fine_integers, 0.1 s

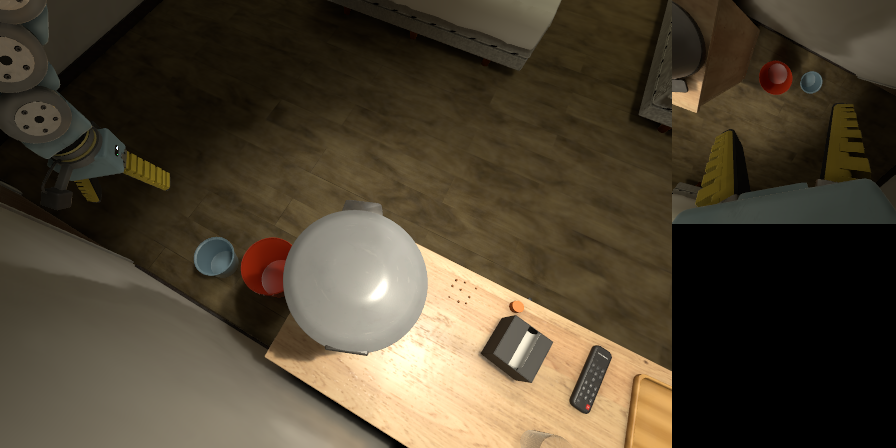R 380 -546 391, 0 0 -100, 0 -100 0, 92. Base. Camera 718 -236 905, -36 7 -93, 19 98 -1
38040,-54570,39138,-31409,31,-22,9191,0,0,0

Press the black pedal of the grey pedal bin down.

38056,-54583,39156,-31424,33,-4,9192,4252,4924,-757
